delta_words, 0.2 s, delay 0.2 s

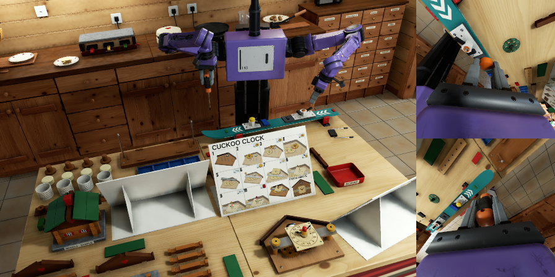R -50 721 1519, 0 100 0, -96 0 29, 32. L 474 874 1565, -31 94 14, -41 0 -91, 28. Base. Camera 1078, -4 57 82, 100 6 0

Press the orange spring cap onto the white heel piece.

R right 0 close 32 L left 17 down 59 away 64 cw 41 close 28 B500500500
